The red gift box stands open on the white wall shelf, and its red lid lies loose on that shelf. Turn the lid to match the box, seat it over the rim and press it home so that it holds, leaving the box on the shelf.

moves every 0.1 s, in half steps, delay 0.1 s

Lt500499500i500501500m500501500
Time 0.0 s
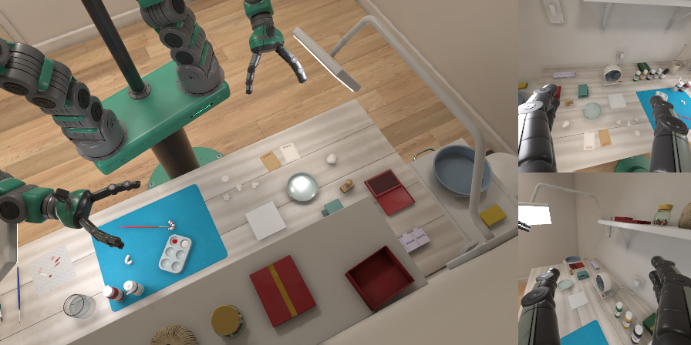C563 R414694321599507491492487401126t500425646i512574647m488574647e307655366 L502695412520552417403498476126t500575645i512426647m488426647e449636515

L498496487t500494500i500506500m500506500
L498490467500502498500t500488500i500512500m500512500
L499484445t500492501i500504501m500504501
L500480429500502498500t500490503i500507502m500507502
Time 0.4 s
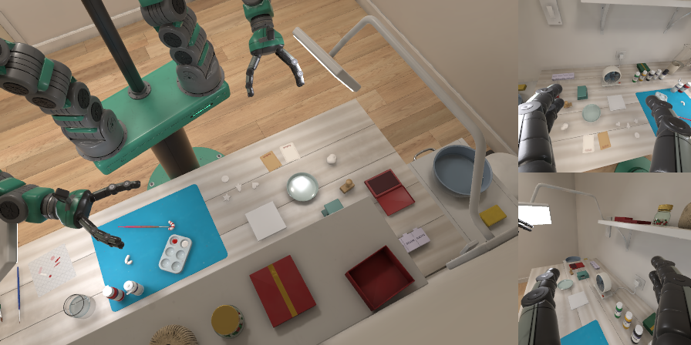C563 R414694321599507491492487401126t500425646i512574647m488574647e307655366 L502693406519552417403499477113t500565646i512435647m488435647e452634511

L500478418498502498500t500502500i500502500m500502500
L497478412498504498500t500500499i500502499m500502499
L496476405499504496500t500501498i500501499m500501499
L497474400499502496500t500498499i500501499m500501499
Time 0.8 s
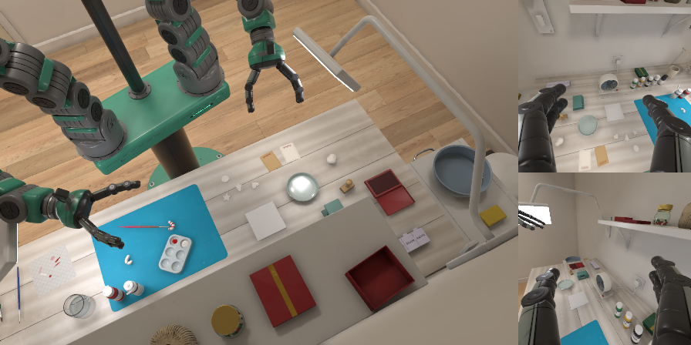C563 R414694321599507491492487401126t500425646i512574647m488574647e307655366 L501688388517552416402500480110t500564646i512437647m488437647e459629497

L498476398499502496500t500489501i500508501m500508501
L496474397499504496500t500501500i500499500m500499500
L498472398t500495501i500504501m500504501
L498476396498504498500t500504499i500498499m500498499
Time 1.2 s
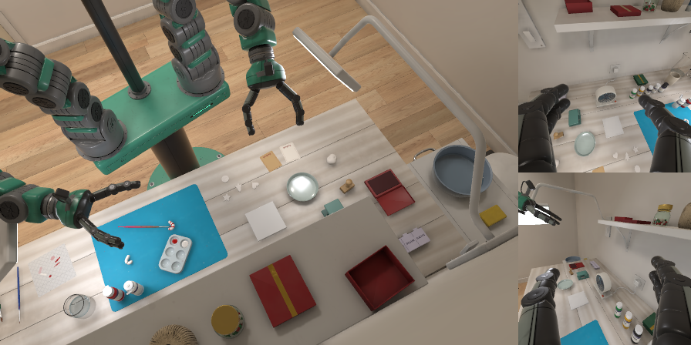C563 R414694321599507491492487401126t500425646i512574647m488574647e307655366 L500682366517552416402503482104t500561647i512440648m488440648e462624477

L498474398496504497500
L498478398499504496500
L500474398
L500474398498504498500
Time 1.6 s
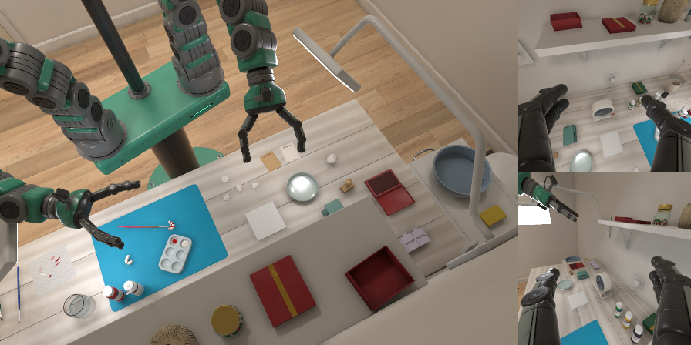C563 R414694321599507491492487401126t500425646i512574647m488574647e307655366 L499676344515552416401505485106t500562646i512439647m488439647e461622457

L502472398496504497500
L502474398497504495500
L500476398
L502474398496502497500
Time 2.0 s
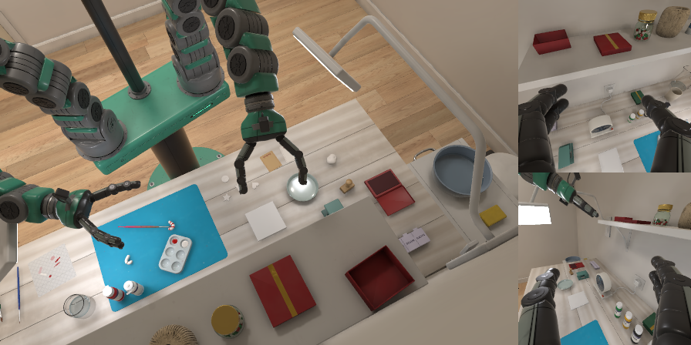C563 R414694321599507491492487401126t500425646i512574647m488574647e307655366 L498670322514551415401507488106t500563646i512439647m488439647e460622437

L503476401498504498500
L502476409498504498500
L504480419496502497500
L504486438496502497500
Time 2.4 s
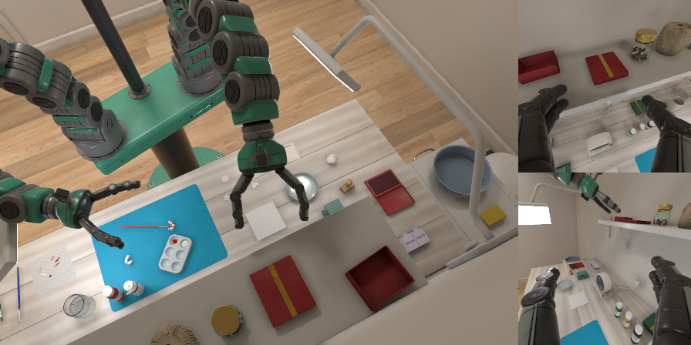C563 R414694321599507491492487401126t500425646i512574647m488574647e307655366 L497665303513551415401509491106t500563646i512439647m488439647e461627419

L504492460498502498500
L504494480
hold
hold
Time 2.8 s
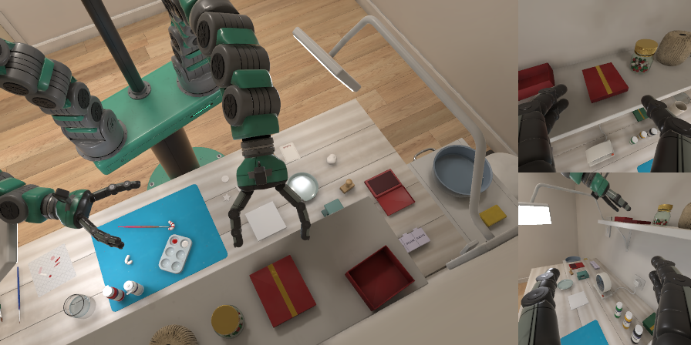C563 R414694321599507491492487401126t500425646i512574647m488574647e307655366 L498664297512550414401510492106t500563646i512439647m488439647e462629414

hold
hold
L505508476
L510514451
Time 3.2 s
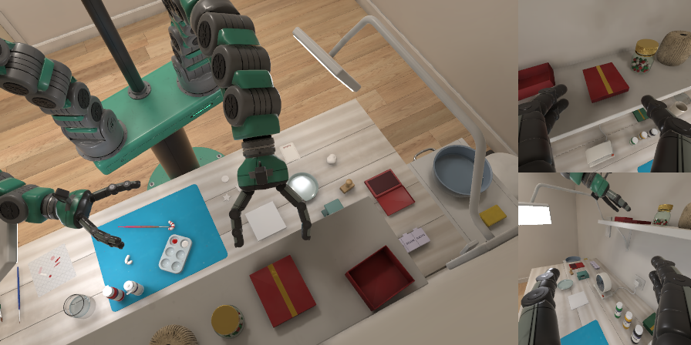C563 R414694321599507491492487401126t500425646i512574647m488574647e307655366 L498664296512550414401510492106t500563646i512439647m488439647e463629413

L515524425500498500500
L517522416
L515534423
L511534445
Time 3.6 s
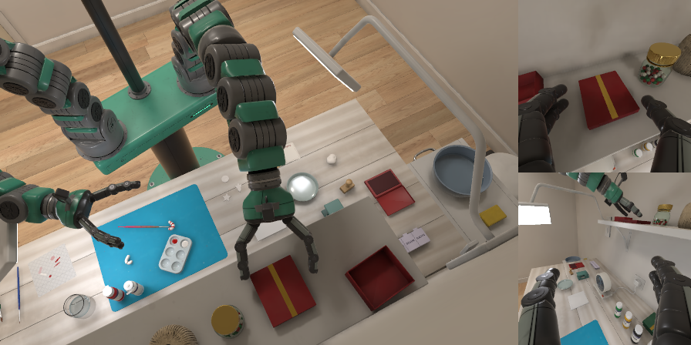C563 R414694321599507491492487401126t500425646i512574647m488574647e307655366 L501670280513551415401510491106t500563646i512439647m488439647e469640398

L504526468
L503520486
L501510496
hold
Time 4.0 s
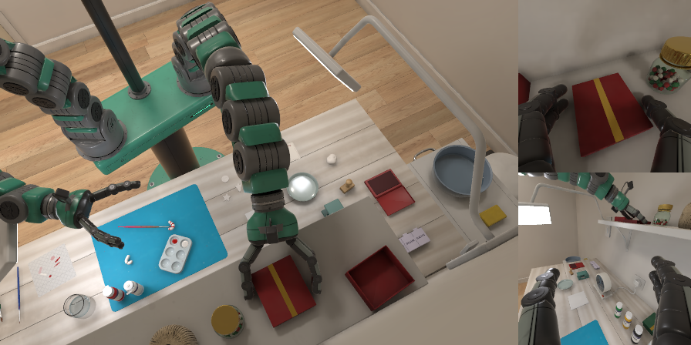C563 R414694321599507491492487401126t500425646i512574647m488574647e307655366 L502674275513550414401510491106t500563646i512439647m488439647e470644394

L500502500
Lt500495500i500503500m500503500
Lt500490500i500508500m500508500
Lt500487500i500512500m500512500
Li500512500m500512500
Lt500494500i500512500m500512500
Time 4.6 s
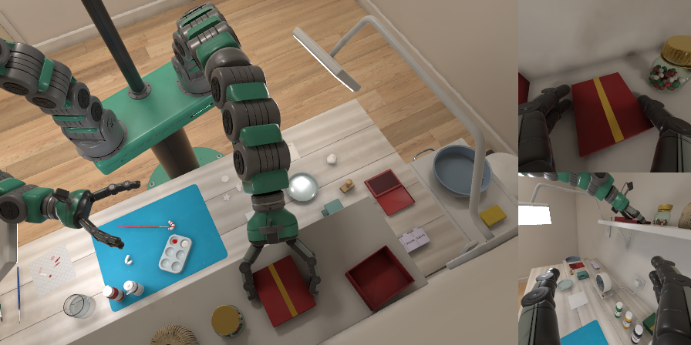C563 R414694321599507491492487401126t500425646i512574647m488574647e307655366 L502674275513550414401510491088t500553646i512448647m488447647e470644394

Lt500504500i500500501m500502500
Lt500499501i500501501m500506501
Lt500492501i500504500m500509501
L500500500t500489501i500507500
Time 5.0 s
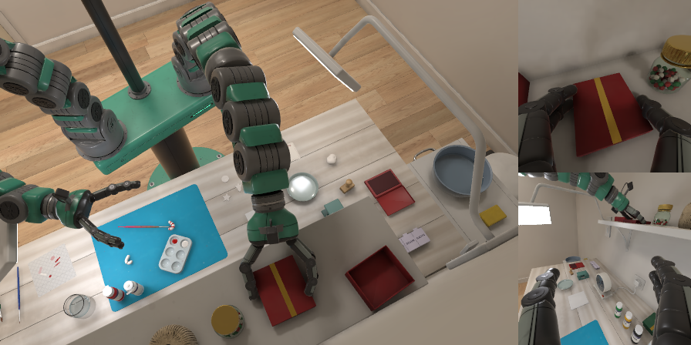C563 R414694321599507491492487401126t500425646i512574647m488574647e307655366 L502674275513550414401510491087t500555646i512453647m488449647e470644394

L500496500t500485500i500511499m500514500
L500492500m500517499
Lt500488499i500507499m500518499
L500496500t500488499i500505499m500520499
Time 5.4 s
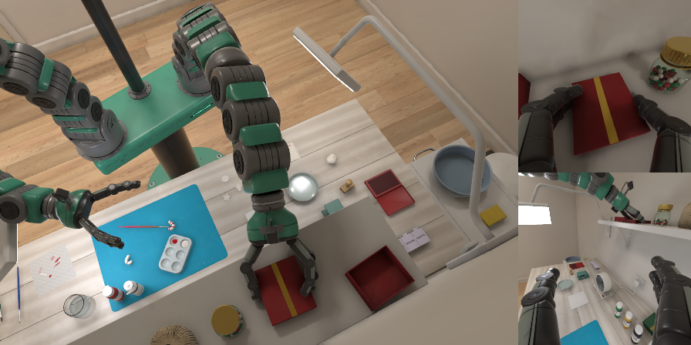C563 R414694321599507491492487401126t500425646i512574647m488574647e307655366 L502673275513550414401510491077t500549646i512463646m488448647e470644394

Lt500488499m500521499
hold
L500500500500498500500
L500500502500492500500
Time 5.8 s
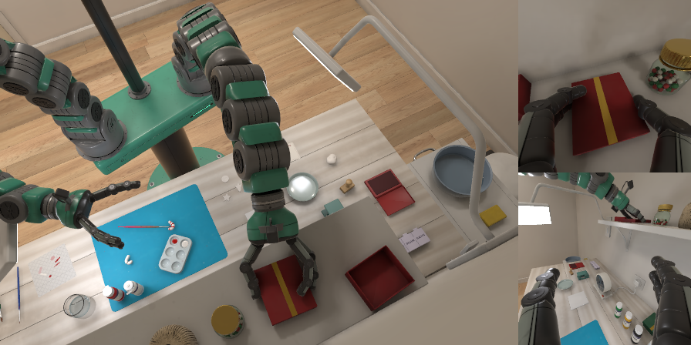C563 R414694321599507491492487401126t500425646i512574647m488574647e307655366 L502673275513550414401510491074t500549645i512467646m488448647e470644394

L499500506500484500500
L496500507500476500500
L496502509500470500500
L496500509500466500500
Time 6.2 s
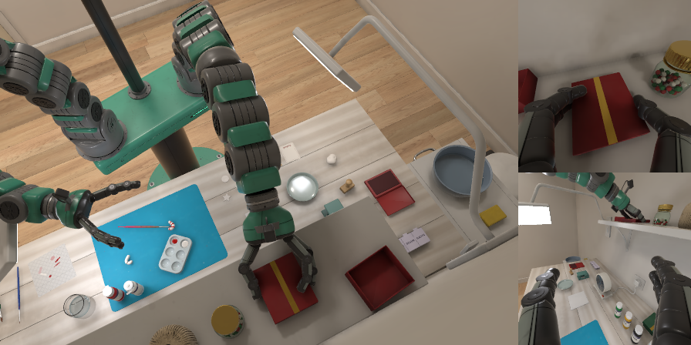C563 R414694321599507491492487401126t500425646i512574647m488574647e307655366 L502673277524550417403510478074t500549645i512467646m488448647e462643394

L496498509500464500500
L496498509500464500500
L496498509500464500500
L496500509500464500500
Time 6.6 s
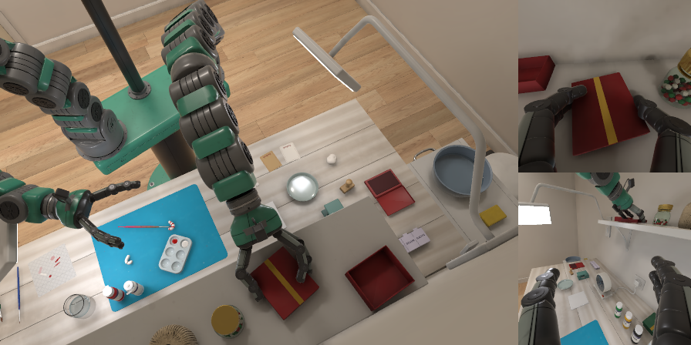C563 R414694321599507491492487401126t500425646i512574647m488574647e307655366 L501673279544550426412510454074t500549645i512467646m488448647e454647391

L496502509500464500500
L498502510500464500500
L496498507500464500500
L498498508500466500500
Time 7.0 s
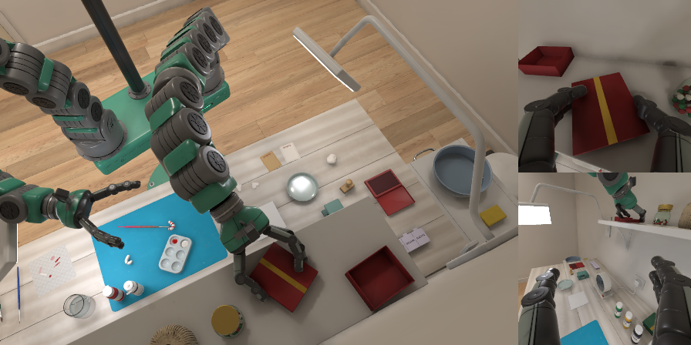C563 R414694321599507491492487401126t500425646i512574647m488574647e307655366 L501673281562550439426510433074t500549645i512467646m488448647e451655383

L500500508500468500500
L499502506500472500500
L497506504502478500500
L500510502
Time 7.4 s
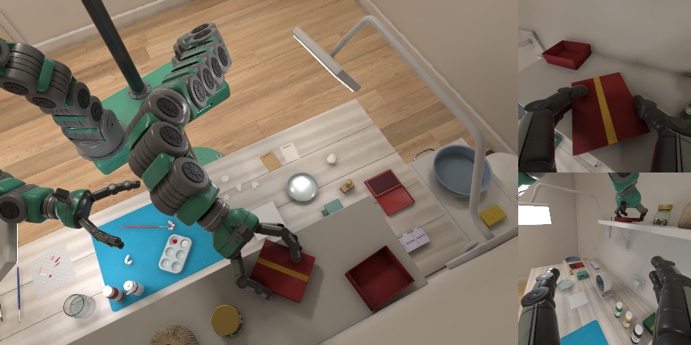C563 R414694321599507491492487401126t500425646i512574647m488574647e307655366 L501673283573550453442509419074t500549645i512467646m488448647e446663373

L500512502502496498500t500491500m500516500
L500510500t500497500m500505500
R500500500 Lt500501500i500499500m500499500
L500502500t500501500i500498500m500499500
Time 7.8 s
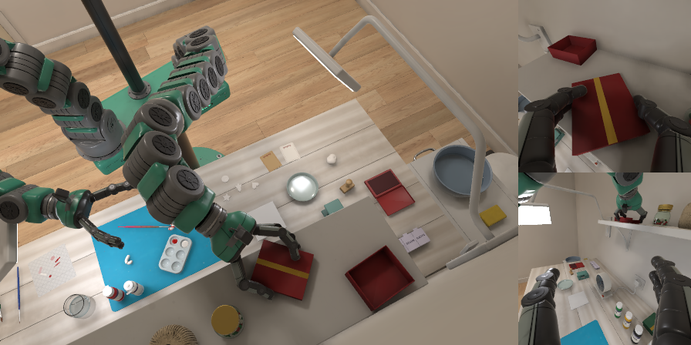C563 R414694321599507491492487401126t500425646i512574647m488574647e307655366 L501674284575550456445510417075t500549645i512467646m488446646e445664372

R500500500 Lt500502500i500497500m500499500
Lt500502500i500497500m500498500
Lt500506500i500492500m500495500
Lt500510500i500483501m500491500
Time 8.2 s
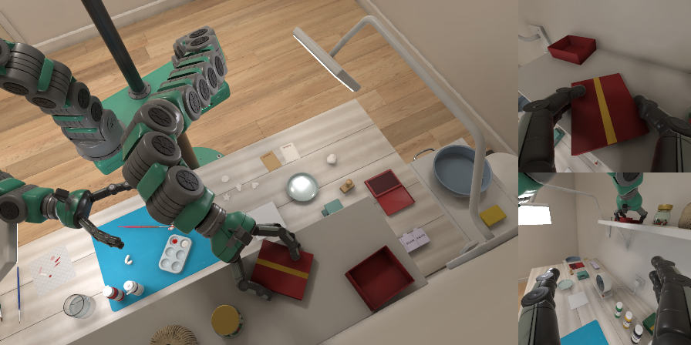C563 R414694321599507491492487401126t500425646i512574647m488574647e307655366 L501674284575550456445510417080t500551645i512464646m488444646e445664372

Lt500511500i500481501m500494500
Lt500509499m500498500
Lm500502500
Li500497500m500504500
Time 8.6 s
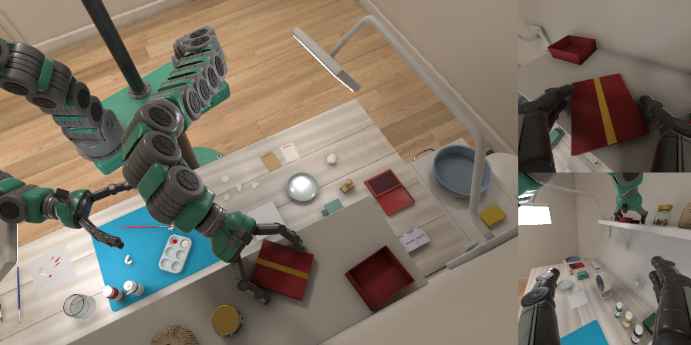C563 R414694321599507491492487401126t500425646i512574647m488574647e307655366 L501674284575550456445510417102t500561645i512446647m488438647e445664372

L500500498t500505499i500496500m500501500
L500492498t500511498i500491500m500495500
L500482500t500512498i500491500
L498474500498508500500t500503501m500496500
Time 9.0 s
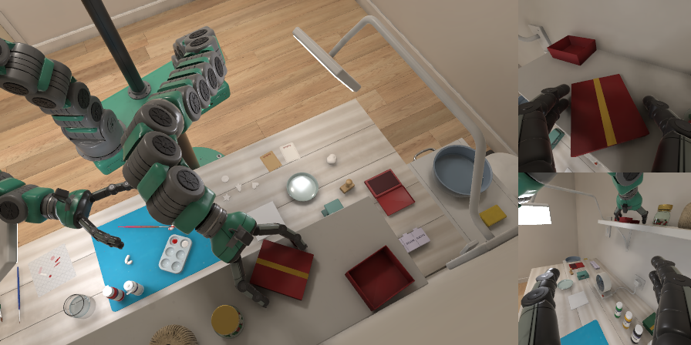C563 R414694321599507491492487401126t500425646i512574647m488574647e307655366 L501673283575550456445510417113t500569644i512440647m488437647e444664371

L502474502498516500500t500496502m500499500
L504482503498520500500t500493502
R500500500 L500490502498522500500e533472551
L502498502500524500500e534472556
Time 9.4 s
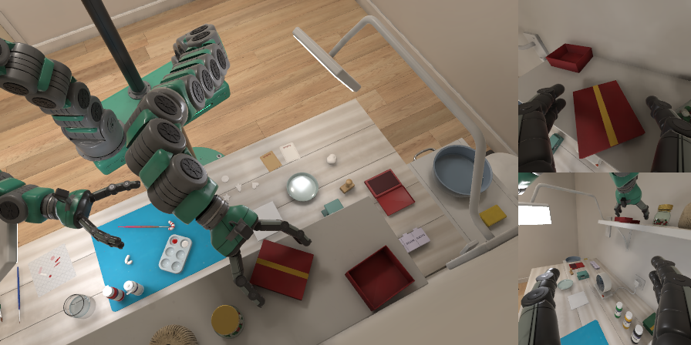C563 R414694321599507491492487401126t500425646i512574647m488574647e307655366 L501669284570549448436509424114t500567645i512435647m488435647e450659379

L504502503500528500500e537476558
L505502505498532500500e543484559
L506502503498532502500e552494555
L504500503498534502500e553500549
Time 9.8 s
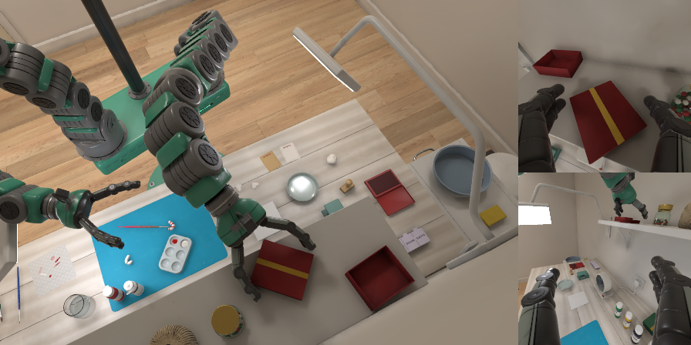C563 R414694321599507491492487401126t500425646i512574647m488574647e307655366 L502669284559548435423510437114t500566645i512435647m488435647e458655390

L504502503498534502500e562508545
L504502503498536500500e582528539
L504502503498538500500e602548528
L506498503498540502500e606558519
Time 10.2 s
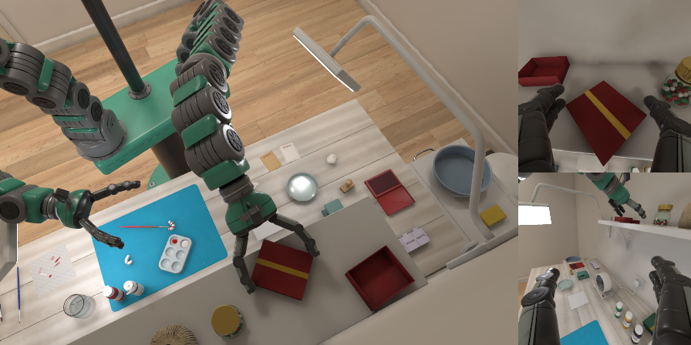C563 R414694321599507491492487401126t500425646i512574647m488574647e307655366 L501669284542548423410509457114t500566645i512435647m488435647e473660398

L506500503498540502500
L506498503498540502500
L506500503498540502500
L508500502496538499500
